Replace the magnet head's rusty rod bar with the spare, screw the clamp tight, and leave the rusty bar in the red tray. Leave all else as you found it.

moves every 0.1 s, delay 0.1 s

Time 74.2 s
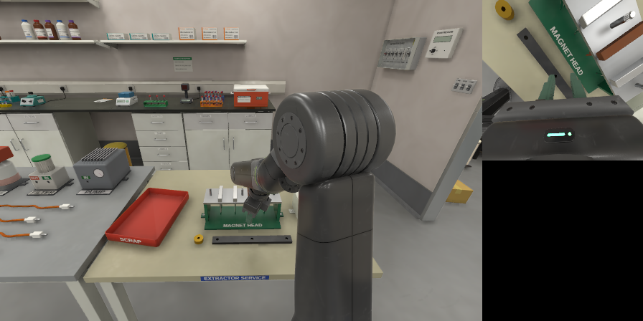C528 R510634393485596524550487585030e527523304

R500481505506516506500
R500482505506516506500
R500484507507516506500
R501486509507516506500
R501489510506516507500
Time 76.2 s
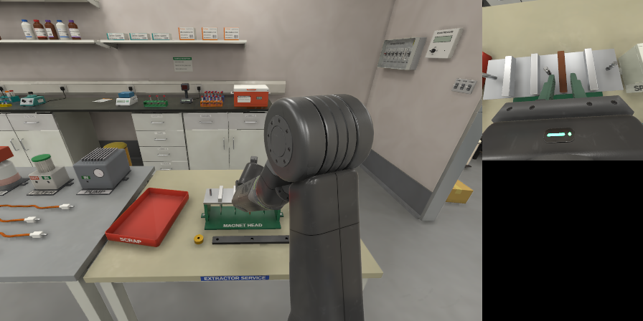C528 R510628418498574567600500502030e525526310

R501499499
R501499499
R501499499500500500470
hold
hold
hold
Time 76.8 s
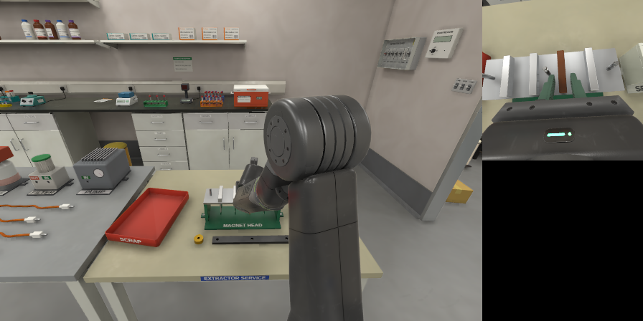C528 R510628418498574567600500502030e525526311

hold
hold
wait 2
R500493499
R500486499
R500478499
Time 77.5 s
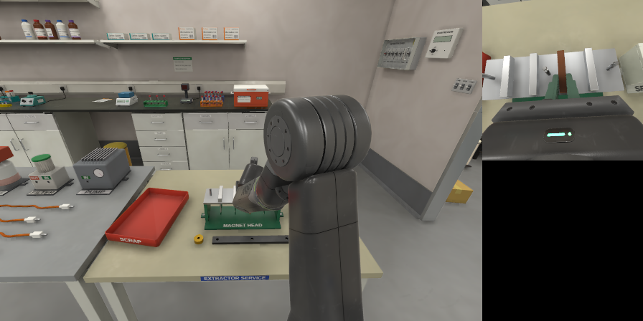C528 R510627418498574567600500502014e524526310

R501473499
R500465499
R500459499
R497456499
R492458500500499499500
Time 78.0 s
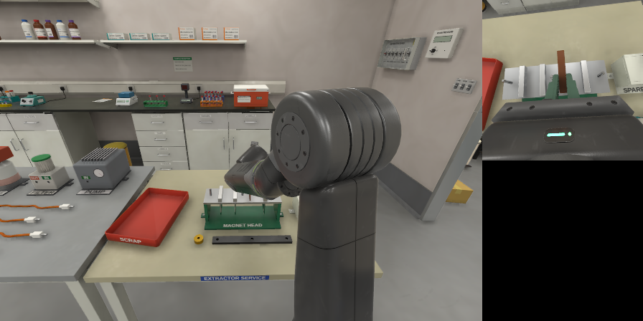C528 R510611418498574567600500502014e526522301

R484468501500496495500
R478479501500492490500
R472490501500489488500
R467496501500488487500
R465499501500488486500
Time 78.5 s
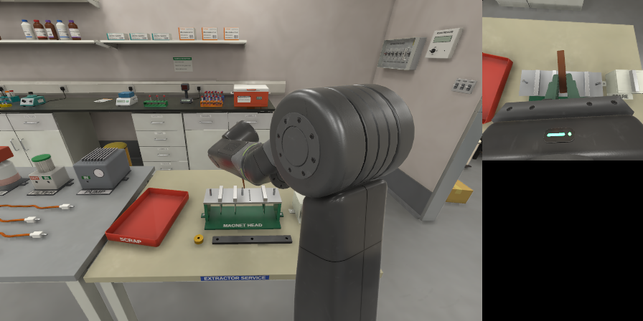C528 R502597419500575566599490511014e525521298

R464500501500488486500
R463499502500488487500
R463500502500488487500
R463500501500488487500
R463499501500488487500
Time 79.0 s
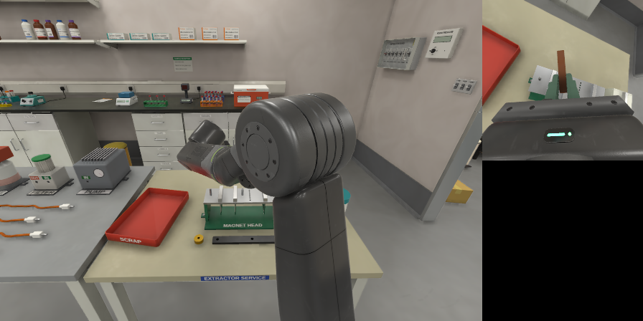C528 R480597420505574567586463534014e515525303

R463499501500488487500
R463499502500488486500
R463500502500488486500
R463500502500488487500
R464501502500488487500
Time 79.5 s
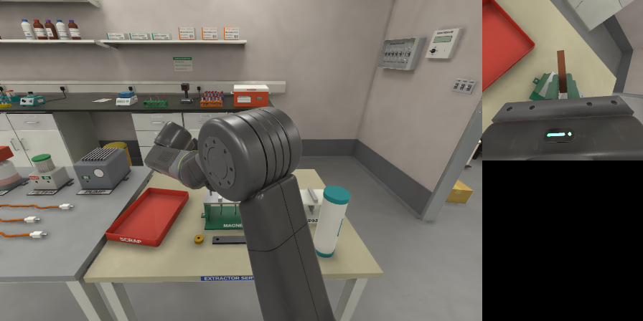C528 R459597421509573568564443552014e503530308

R466503502500488486500
R467505502500488486500
R467507501500488487500
R468510501500488487500
R470512502500488486500
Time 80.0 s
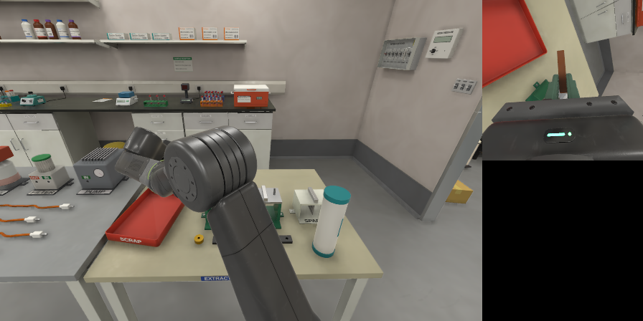C528 R440600422512571570534431564014e490539313

R471515502500488487500
R472517502500488487500
R474520501500488486500
R475523501500488486500
R476525502500488487500
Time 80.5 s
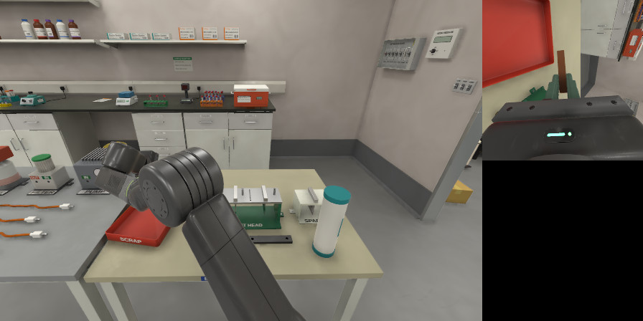C528 R423609423515567572500427568014e478550317

R477526502499488487500
R478528501499488487500
R479528501500488487500
R481525501500489488500
R484521501500491490500
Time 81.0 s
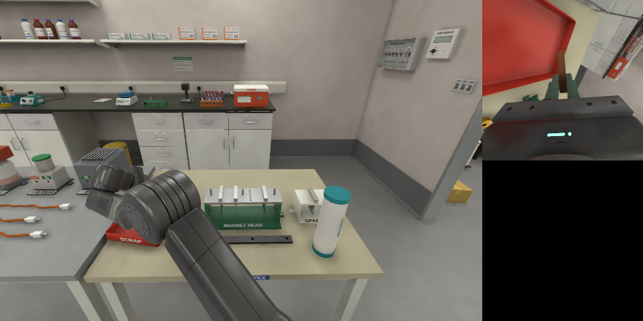C528 R410624424515564575466432565014e467563321

R489514500500494493500
R493509500500496496500
hold
hold
hold
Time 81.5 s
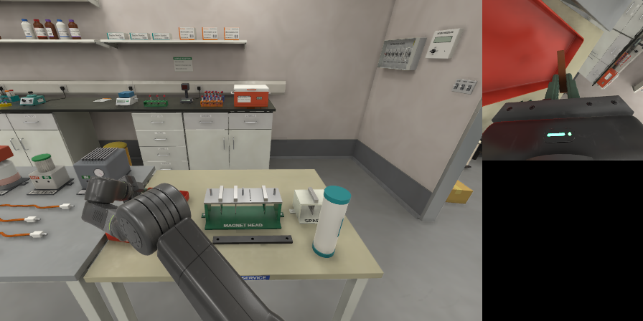C528 R404631424514563576451437561014e462570322

hold
R501505500
R501511500
R502517500
R502520500
R501518500
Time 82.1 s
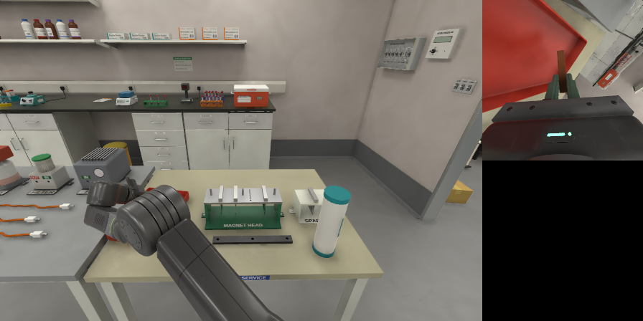C528 R404636424514563576452437561014e462571323

R501514499
R501510499
R501507499
R501503500
hold
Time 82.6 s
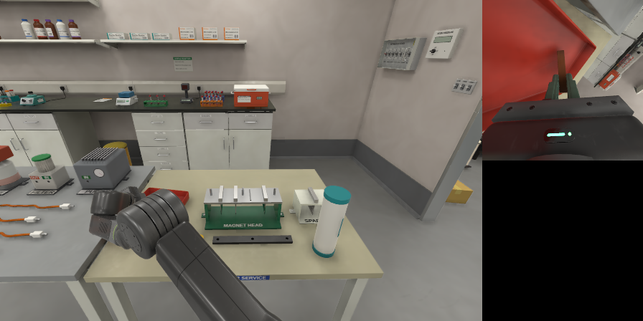C528 R404644424514563576452437561014e461575324

hold
R501500500500500500511
hold
hold
hold
R502499500500500500520
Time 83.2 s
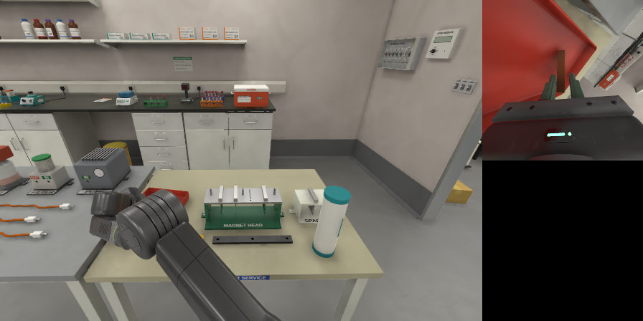C528 R404644425515563577452437561025e460575324

hold
hold
hold
R501499499500500500520
hold
hold
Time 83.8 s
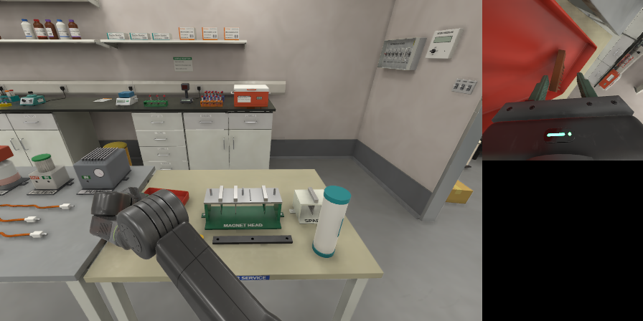C528 R404644425515563577452437561065e460575324

hold
R501499500500500500515
hold
hold
hold
R502499500500500500513
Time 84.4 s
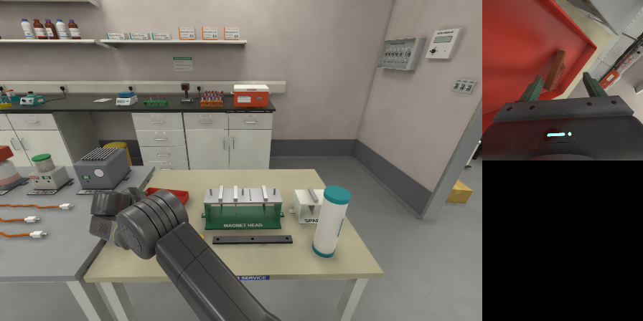C528 R404644424515563577451437561080e460575324

hold
hold
hold
R501499499500500500512
hold
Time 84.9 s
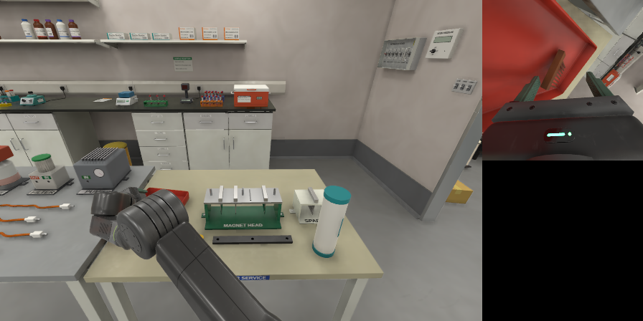C528 R404644425515563577451437561093e460575324

hold
R501499500
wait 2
R504500496
R506499494
R505491495
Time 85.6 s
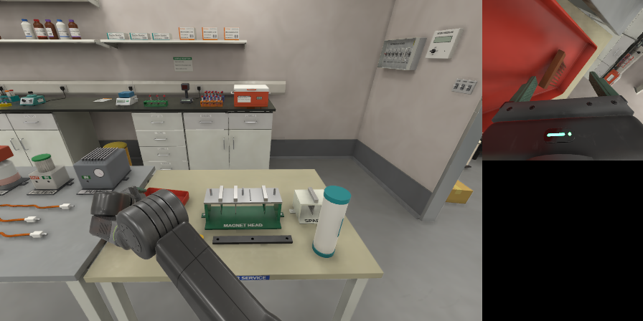C528 R405644424515563576451437561105e461574323

R504482497
R507471498499503502500
R512462499499507504500
R518454500498511506500
R523453500497514508500
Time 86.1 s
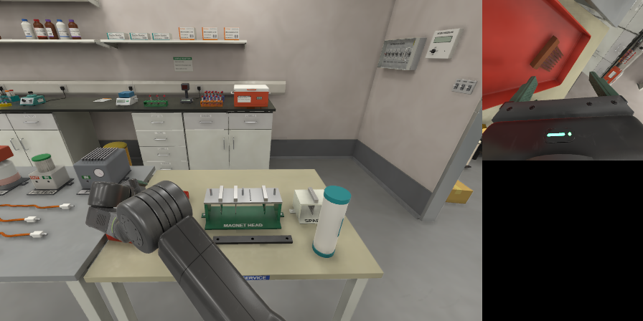C528 R408633422517564575456436563105e464567321

R528456500497515509500
R533461499497515508460
R540469499497515508460
R546479500497516509460
R551490500497516509500
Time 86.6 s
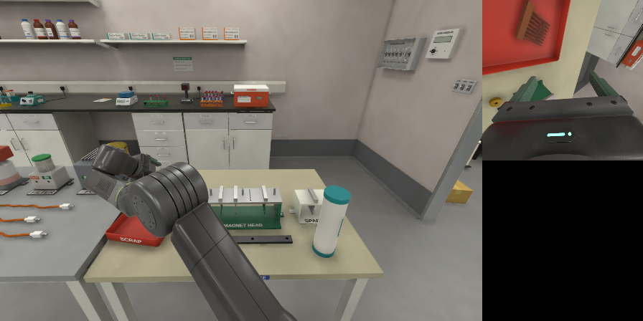C528 R424611422525571566485436575105e473556320

R554498500497515508500
R555501500497514508500
R554501500497514508460
R554501500497514508460
R554502500497514507473
